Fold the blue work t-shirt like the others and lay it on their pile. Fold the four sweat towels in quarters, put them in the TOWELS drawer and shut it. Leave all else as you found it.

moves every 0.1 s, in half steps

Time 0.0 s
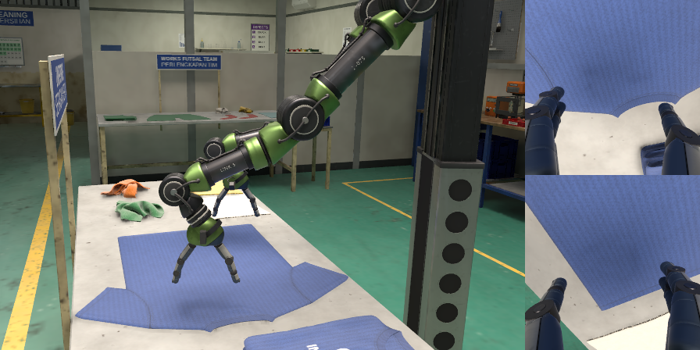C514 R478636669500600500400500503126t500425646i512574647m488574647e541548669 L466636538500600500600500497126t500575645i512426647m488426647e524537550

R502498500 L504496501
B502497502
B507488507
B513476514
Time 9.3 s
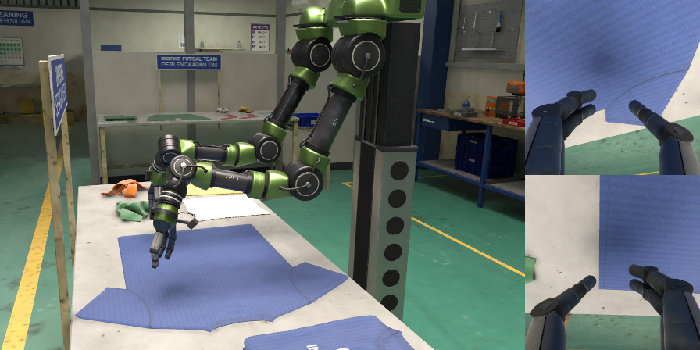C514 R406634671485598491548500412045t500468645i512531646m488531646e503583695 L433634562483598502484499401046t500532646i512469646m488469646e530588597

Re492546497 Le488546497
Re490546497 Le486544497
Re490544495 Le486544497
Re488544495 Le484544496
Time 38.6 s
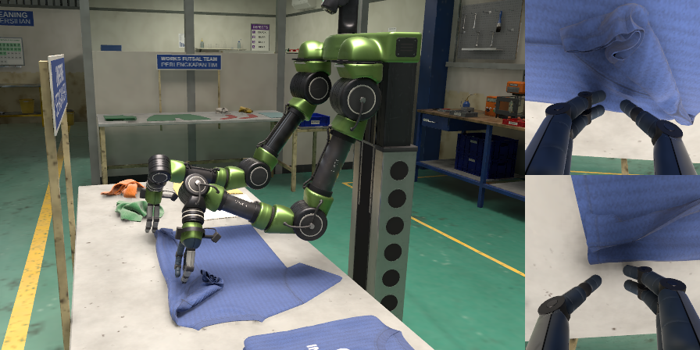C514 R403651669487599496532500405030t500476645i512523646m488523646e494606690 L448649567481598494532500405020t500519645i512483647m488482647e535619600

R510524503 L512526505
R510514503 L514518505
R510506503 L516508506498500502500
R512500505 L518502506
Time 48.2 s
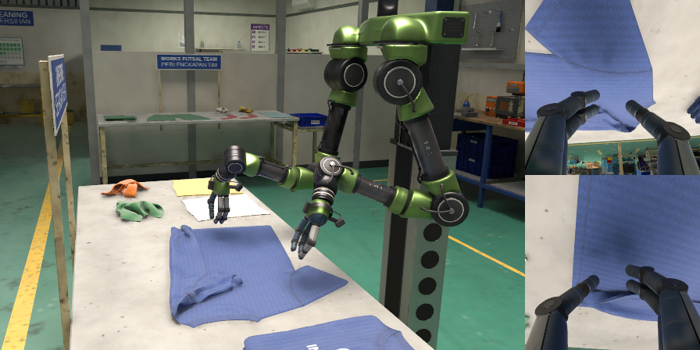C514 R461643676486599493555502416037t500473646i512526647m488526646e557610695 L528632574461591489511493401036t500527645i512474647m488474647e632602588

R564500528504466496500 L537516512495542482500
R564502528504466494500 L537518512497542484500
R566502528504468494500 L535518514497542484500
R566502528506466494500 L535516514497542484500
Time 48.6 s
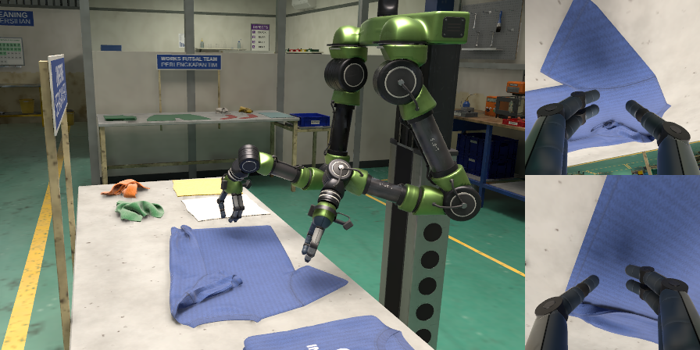C514 R472643680490599494571503429037t500473646i512526647m488526646e568611700 L535636576469595496485490402036t500527645i512474647m488474647e639598588

R566500528506466496500 L535516514495542482500
R564502528504466496500 L535516514495540482500
R564502528504466496500 L535516514495540482500
R564502528504466494500 L535516514497540482500
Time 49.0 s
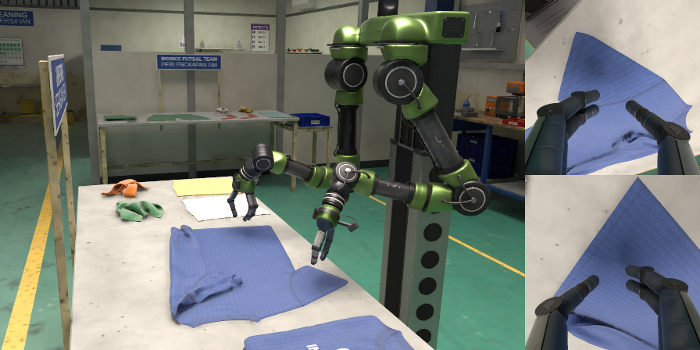C514 R484644685493600495584503445037t500473646i512526647m488526646e581611704 L541639578479598499460491409036t500527645i512474647m488474647e645594588

R564500528506466494500 L535516514497542482500
R564502528506468496500 L535516512497542482500
R561502526504468496500 L533516512497540484500
R557502524504470496500 L531516512497536486500
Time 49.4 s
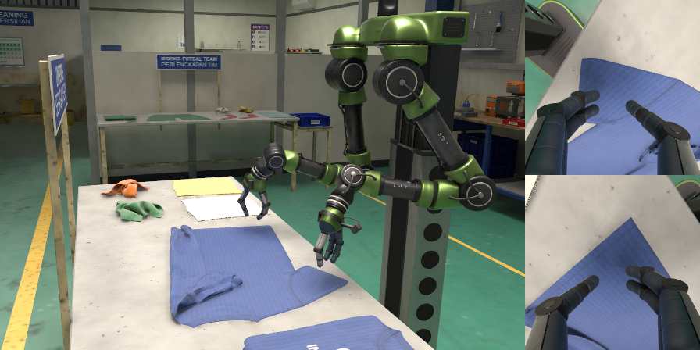C514 R495644690497600498593502463037t500473646i512526647m488526646e593609707 L547641581490600501438495422036t500527645i512474647m488474647e649591589

R549500521504474496500 L525514512497532486500
R543500519504478496500 L521512509497528488500
R535502514502482496500 L518508507499522490500
R527502512502486498500 L514506507498518492500
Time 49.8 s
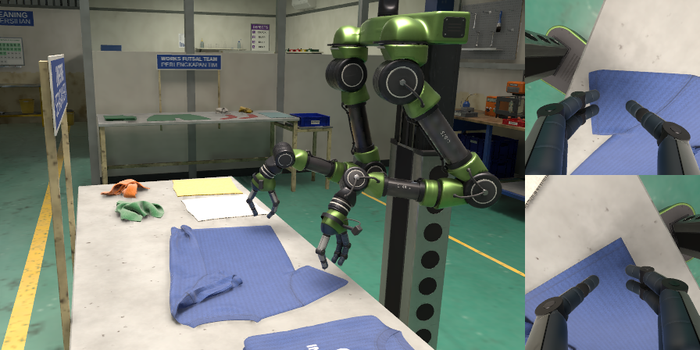C514 R503644693499600500597501477037t500473646i512526647m488526646e602607708 L551644582498600500425498434036t500527645i512474647m488474647e652589589

L510504505
R508500502500496500500
hold
hold
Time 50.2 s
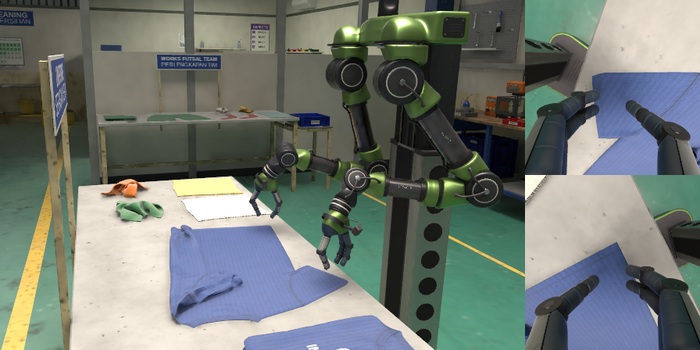C514 R505644694500600500598500481037t500473646i512526647m488526646e605606708 L552644583500600500422500437036t500527645i512474647m488474647e652588588

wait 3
R498500502 L498500500
hold
L498502502
hold
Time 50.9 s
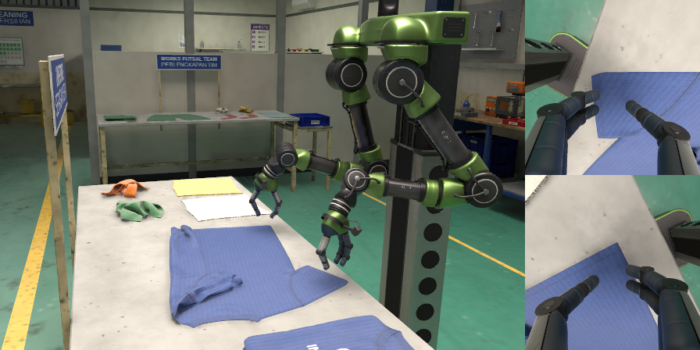C514 R504644694500600500598500481037t500473646i512526647m488526646e604606708 L552644583500600500422500437036t500527645i512474647m488474647e652589588

hold
hold
R500504502500498500500 L500502500
R500508504500496500500 L502508502500498500500
R500512508500492500500 L502514502500494500500
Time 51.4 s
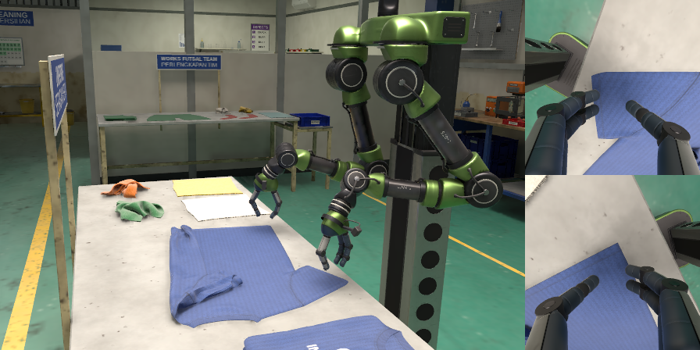C514 R504645694500600500598500482037t500473646i512526647m488526646e605606708 L552645583500600500422500437036t500527645i512474647m488474647e652589588

R497516510500490500500 L504520504500492500500
R497520510500488500500 L504522504500492500500
R497522510500488500500 L504524504500492500500
R499524510500488500500 L504526504500492500500
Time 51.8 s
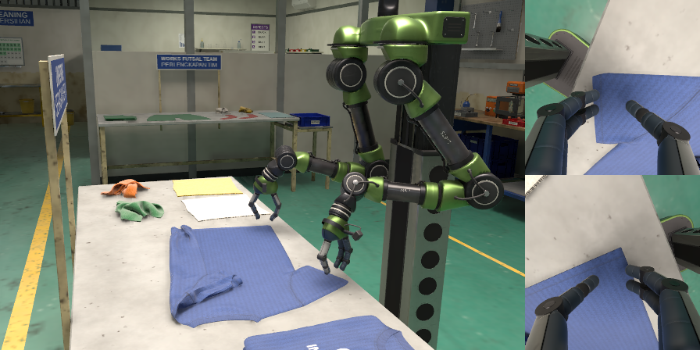C514 R504648696500600500599500488037t500473646i512526647m488526646e606606706 L553649584500600500426500433036t500527645i512474647m488474647e651589585

R500526508500488500500 L502526504500492500500
R500528506500488500500 L502526502500492500500
R500528504500490500500 L500526502500494500500
R500528502 L500526500
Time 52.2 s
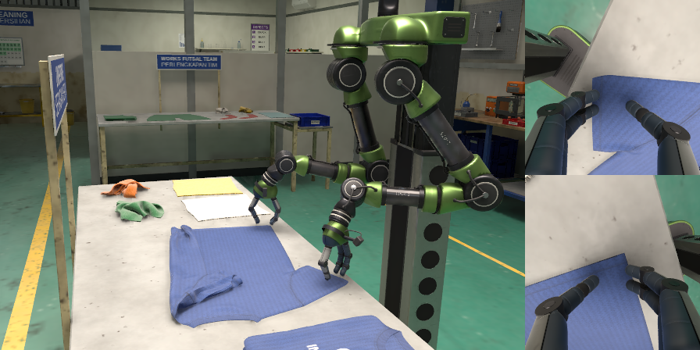C514 R504653697500600500600500495037t500473646i512526647m488526646e607605705 L553653584500600500429500430036t500527645i512474647m488474647e650589582

R500528502 L500524500
R500522500 L500520500
R500518500 L500514500
L500510500
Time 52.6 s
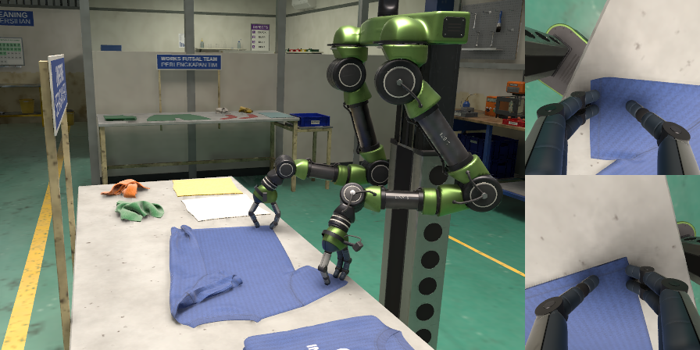C514 R504657697500600500600500496036t500473645i512526647m488526646e607605705 L553657584500600500429500430036t500527645i512474647m488474646e650590582

R500506500
L500506500
hold
Rm500500501
Li500499501m500499501
Lm500498501
Rm500501501
Rt500504500i500495500m500495500 Lt500495500i500504500m500504500
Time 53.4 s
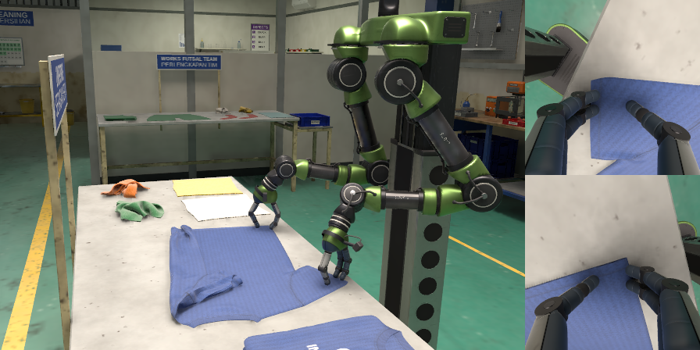C514 R504657697500600500600500496036t500473645i512526647m488526647e607605705 L553657584500600500429500430036t500527645i512474646m488475646e650590583

R498506500 L498506498
R494506500t500505500i500495500m500495500 L496506496i500505500m500504500
R494506500t500504500i500495500m500495500 L494506494t500495500i500504500m500504500
R494506500t500504500i500495500m500495500 Li500504500m500504500
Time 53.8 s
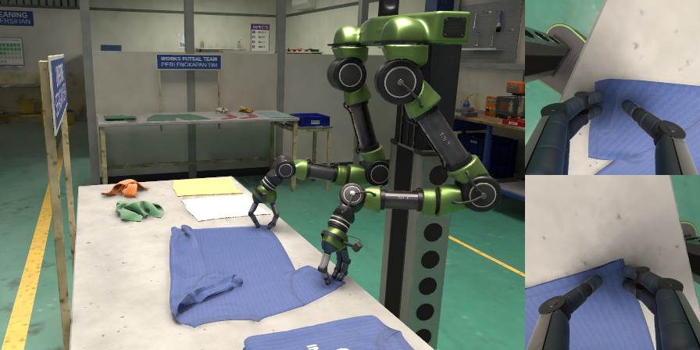C514 R503657697500600500600500496025t500478645i512520646m488520646e606606705 L552657584500600500429500430025t500521645i512480646m488479646e649590584

R494506500t500504500i500495500 L496506494t500496501i500504501
R492506500i500495500m500496500 L496506494t500496501m500503501
R492506502t500504500i500495500m500496500 L494506494t500495500i500504501m500503501
R492506502i500495500m500496500 Lt500495500i500504501m500504501
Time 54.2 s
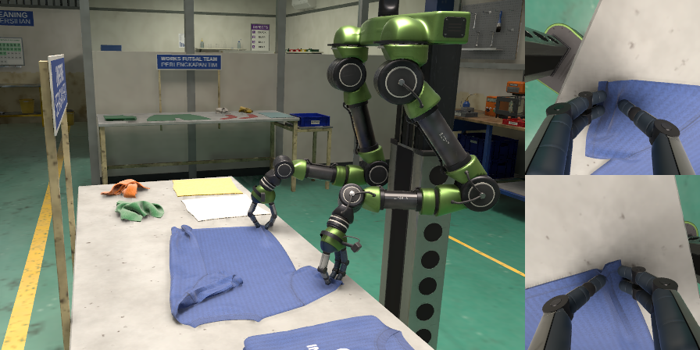C514 R502657697500600500600500496015t500483645i512515646m488515646e605606705 L552657583500600500429500430016t500516646i512484646m488483646e649591586

R494506500t500503501i500495500m500496501 L496506496t500494500i500505500m500504500
R494506500t500503501i500495500m500496501 L496506494t500495500i500505500m500504500
R494506500t500503501i500495500m500496500 L494506494t500495500i500504500m500504500
R492506500t500504500i500495500m500495500 L494506494t500495500i500504500m500504500
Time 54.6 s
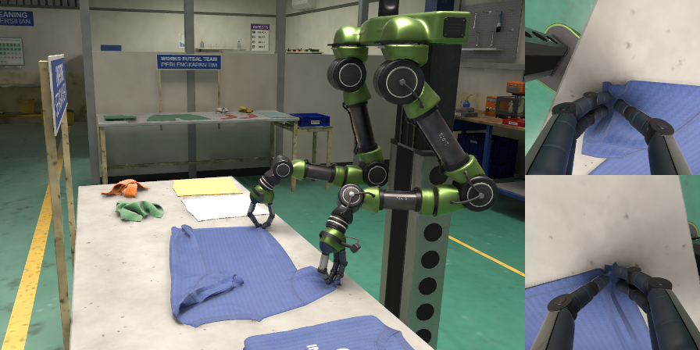C514 R501657697500600500600500496006t500487645i512510647m488511646e604606704 L551657582500600500429500430004t500510645i512490646m488488646e649591588

R492506500t500504500i500495500m500495500 L494506496t500495500i500504500m500504500
R494506500t500504500i500495500 L496506496t500495500i500504500m500504500
Rt500503501i500495500m500495500 Lt500495500i500504500
Rt500504501i500495500m500495500 Lt500499500i500502500m500504500
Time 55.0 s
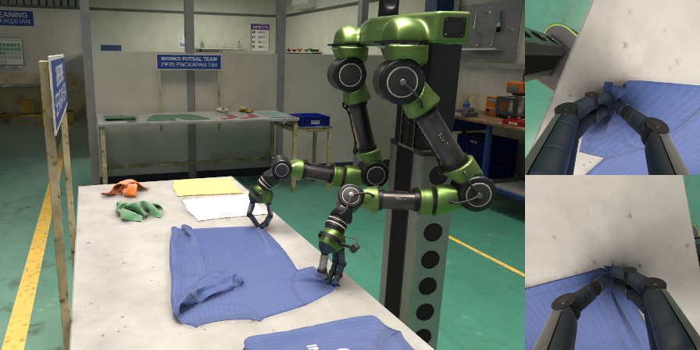C514 R500657697500600500600500496000t500490645i512505647m488508647e603607704 L550657581500600500429500430000t500507646i512491647m488490647e648592590

Ri500494500m500494500 Li500500499m500505500
Rt500508497i500493497m500493497 Lm500506500
Rt500518490i500484492m500484492 Lm500503500
Rt500527483i500478487m500477487 Lt500490496i500507498m500506497
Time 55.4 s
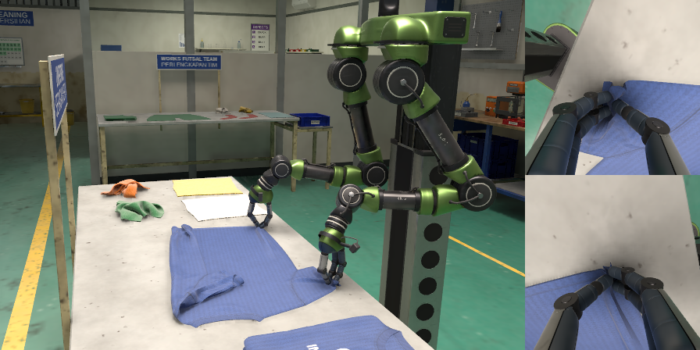C514 R500657697499600500600501496000t500493645i512503647m488506647e603607704 L550657581500600500429500430000t500507646i512490646m488492647e648592590

Ri500478488 Lt500481490i500515494m500513493
Rt500525485 Lt500473483i500521490m500520489
R500506500
L500506500
Lt500476485m500519491
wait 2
R498504500 L498500500
R498500500500500498500 L496492500
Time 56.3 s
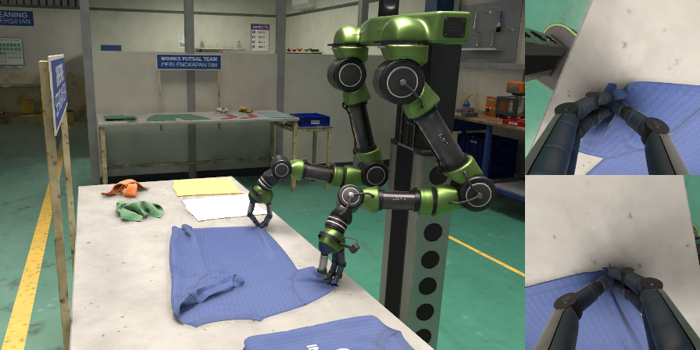C514 R500657697500600500600500496000t500494644i512502646m488505647e603607704 L550657581500600500429500430000t500505645i512492646m488493646e648592590

R496494500500500496500 L492482500500502498500
R496490500502502496500 L488474497
R494486500502502496500m500479489 L486466497500502496500
R494484498502504494500 L484462497500502496500
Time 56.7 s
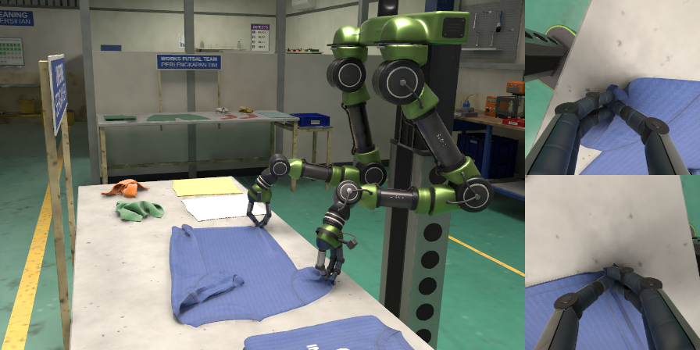C514 R499655697502600501600498495000t500494644i512501646m488505647e601607704 L548653581501600500428501430000t500505645i512493645m488493646e647593591

R492480498500504494500 L480458499502504496500
R490478497500504492500 L476456497502504496500
R488478499500504492500 L472452496502504496500
R486476499502504492500 L466448494500504494500
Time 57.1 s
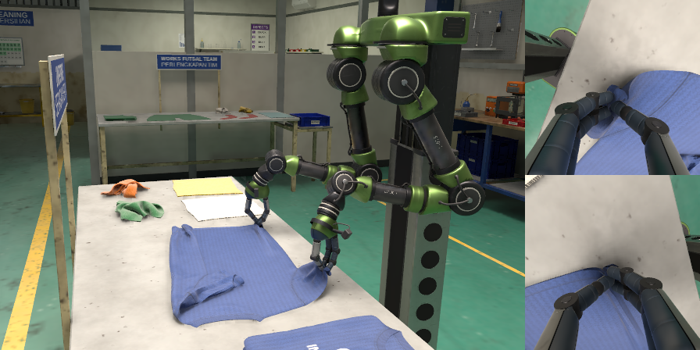C514 R498652697506600501600494493000t500494644i512501646m488504647e596609704 L545645581503600501427503432000t500505645i512493645m488493646e641597593

R484474497502504492500 L460446494500506494500
R482474497503504490500 L454444493500506494500
R478474497503504490500 L450444493502506494500
R478474497503504490500 L446444493502506494500
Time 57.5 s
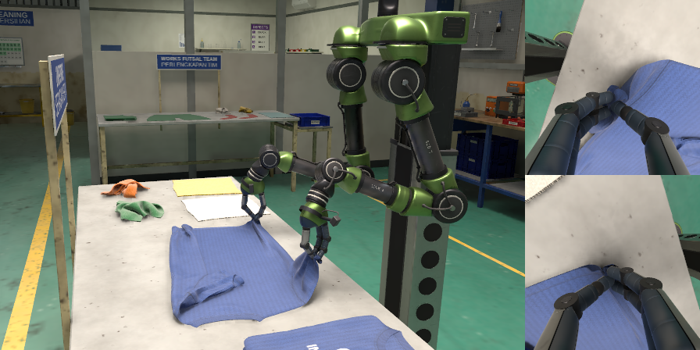C514 R495647697511599502599489491000t500494644i512501646m488504647e589610703 L537636579507600501425506434000t500505645i512493645m488493646e629603594

R476476497503504490500 L442446492502506494500
R476476497503506490500 L438450490500506494500
R474478496503506490500 L436454490500504494500
R474480494503506490500 L434458490500504494500
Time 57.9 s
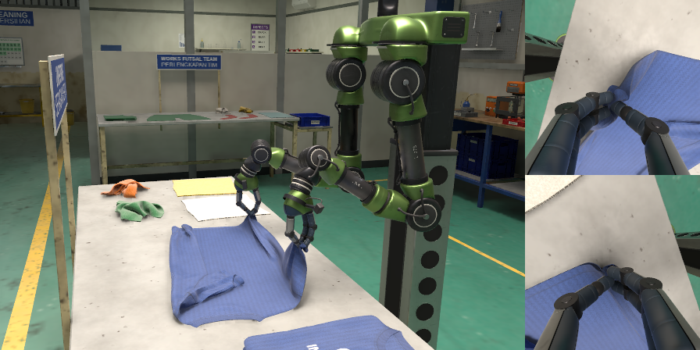C514 R490643696517599503598484487000t500494644i512501646m488504647e580611702 L527627578510599502423509437000t500505645i512493645m488493646e611609594

R474482494503504490500 L432464490502506494500
R474484494503504490500 L431470490502506494500
R472486496501504490500 L431474490502506494500
R472488496501506490500 L429478490500506494500
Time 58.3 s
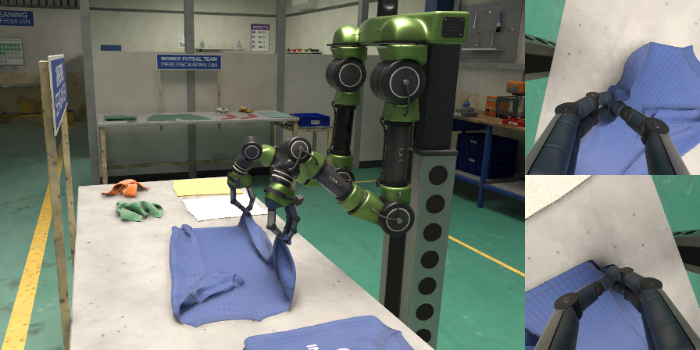C514 R486641695523597504596478485000t500494644i512501646m488504647e570611701 L515622576514599503421513440000t500505645i512493645m488493646e592611593

R472492496503506490500 L429484490500506492500
R472494496503504490500 L427490489503504490500
R472498494503502488500 L427496489503504488500
R470498494503500488500 L427502489505504486500
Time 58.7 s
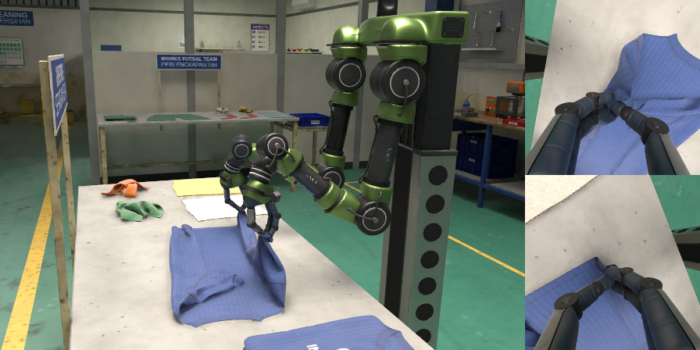C514 R481640694529596504594472482000t500494644i512501646m488504647e561611700 L502620574520598503421518442000t500505645i512493645m488493646e576610591

R470502494503500488500 L429508490505504486500
R472504496503500488500 L429512488505504484500
R474506496503502488500 L431518488503504484500
R474508496503502486500 L431522490503504484500
